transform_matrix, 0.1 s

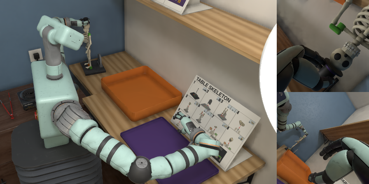R 479 -263 242, -6 76 -64, -5 64 76, 45, tips 13 11 105, 17 68 105, 4 68 106. L 303 739 372, 76 65 1, -65 76 3, 23, tips 13 -20 104, 19 -55 105, 4 -57 106. Base. Camera -21 -1072 1059, 30 76 -57, 94 -35 2
right matrix: -0.997 -0.050 -0.059 0.479 -0.077 0.643 0.762 -0.263 0.000 0.764 -0.645 0.242; gripper: 0.045; thumb: 0.013 0.011 0.105; index: 0.017 0.068 0.105; middle: 0.004 0.068 0.106
left matrix: -0.012 -0.648 0.762 0.303 0.027 0.761 0.648 0.739 -1.000 0.028 0.009 0.372; gripper: 0.023; thumb: 0.013 -0.020 0.104; index: 0.019 -0.055 0.105; middle: 0.004 -0.057 0.106
base: 0.000 0.000 0.000

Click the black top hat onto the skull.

right matrix: -0.997 -0.050 -0.059 0.479 -0.077 0.643 0.762 -0.263 0.000 0.765 -0.645 0.242; index: 0.017 0.069 0.105
left matrix: -0.013 -0.648 0.762 0.303 0.029 0.761 0.648 0.739 -1.000 0.030 0.009 0.372; gripper: 0.009; thumb: 0.014 -0.029 0.102; index: 0.018 -0.050 0.104; middle: 0.004 -0.053 0.105
